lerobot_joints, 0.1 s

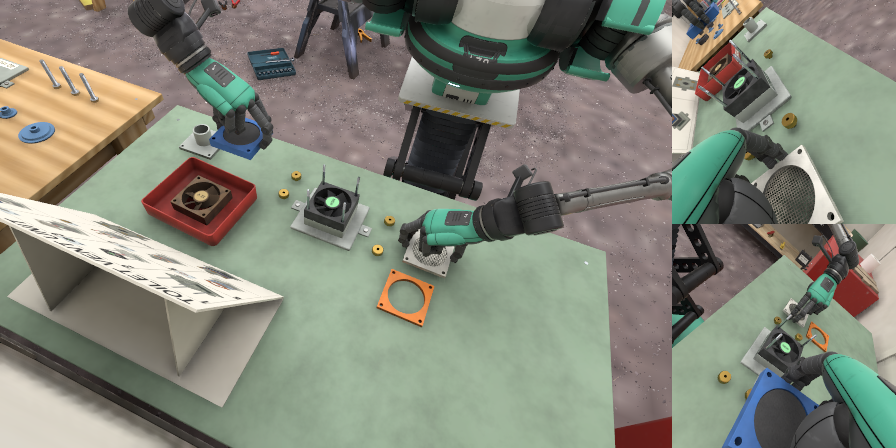R joints 79 90 -67 99 127 -84 -76, 405 -386 970, 1 0 -100, 9 100 0, 79, tips 15 1 125, 24 94 126, 7 94 125, -10 43 56, -22 42 51. L joints 83 40 -88 101 101 -55 -44, 444 13 842, 1 -1 -100, 10 100 0, 79, tips 15 -2 125, 23 -96 126, 6 -95 125, -10 -40 59, -21 -40 54. Torso joints 222. Camera 878 -85 1421, -59 -13 -80, -30 95 7
{"right_j1.pos": 79.4, "right_j2.pos": 90.4, "right_j3.pos": -66.7, "right_j4.pos": 99.3, "right_j5.pos": 126.8, "right_j6.pos": -84.3, "right_j7.pos": -76.4, "right_grip.pos": 82, "right_thumb_x.pos": 15.3, "right_thumb_y.pos": 0.5, "right_thumb_z.pos": 124.5, "right_index_x.pos": 23.6, "right_index_y.pos": 94.0, "right_index_z.pos": 125.5, "right_middle_x.pos": 6.6, "right_middle_y.pos": 94.3, "right_middle_z.pos": 125.2, "right_ring_x.pos": -10.1, "right_ring_y.pos": 43.3, "right_ring_z.pos": 55.6, "right_little_x.pos": -22.1, "right_little_y.pos": 41.8, "right_little_z.pos": 51.1, "left_j1.pos": 82.8, "left_j2.pos": 40.5, "left_j3.pos": -87.6, "left_j4.pos": 101.2, "left_j5.pos": 101.2, "left_j6.pos": -55.0, "left_j7.pos": -43.6, "left_grip.pos": 82, "left_thumb_x.pos": 15.3, "left_thumb_y.pos": -1.6, "left_thumb_z.pos": 124.8, "left_index_x.pos": 23.2, "left_index_y.pos": -95.8, "left_index_z.pos": 126.5, "left_middle_x.pos": 6.0, "left_middle_y.pos": -95.5, "left_middle_z.pos": 125.4, "left_ring_x.pos": -9.6, "left_ring_y.pos": -40.2, "left_ring_z.pos": 59.1, "left_little_x.pos": -21.2, "left_little_y.pos": -39.9, "left_little_z.pos": 53.7, "t1.pos": 222.4}

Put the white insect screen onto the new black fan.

{"right_j1.pos": 79.4, "right_j2.pos": 90.4, "right_j3.pos": -66.7, "right_j4.pos": 99.3, "right_j5.pos": 126.8, "right_j6.pos": -84.3, "right_j7.pos": -76.4, "right_grip.pos": 67, "right_thumb_x.pos": 14.3, "right_thumb_y.pos": 22.5, "right_thumb_z.pos": 124.5, "right_index_x.pos": 22.7, "right_index_y.pos": 81.4, "right_index_z.pos": 126.5, "right_middle_x.pos": 6.6, "right_middle_y.pos": 83.9, "right_middle_z.pos": 124.4, "right_ring_x.pos": -10.2, "right_ring_y.pos": 43.6, "right_ring_z.pos": 55.4, "right_little_x.pos": -21.7, "right_little_y.pos": 41.8, "right_little_z.pos": 51.2, "left_j1.pos": 84.5, "left_j2.pos": 39.8, "left_j3.pos": -86.5, "left_j4.pos": 102.0, "left_j5.pos": 101.6, "left_j6.pos": -56.6, "left_j7.pos": -41.4, "left_grip.pos": 67, "left_thumb_x.pos": 15.2, "left_thumb_y.pos": -21.0, "left_thumb_z.pos": 124.8, "left_index_x.pos": 23.5, "left_index_y.pos": -89.5, "left_index_z.pos": 127.4, "left_middle_x.pos": 6.1, "left_middle_y.pos": -83.9, "left_middle_z.pos": 125.2, "left_ring_x.pos": -9.7, "left_ring_y.pos": -41.2, "left_ring_z.pos": 56.8, "left_little_x.pos": -21.1, "left_little_y.pos": -40.7, "left_little_z.pos": 52.3, "t1.pos": 222.6}
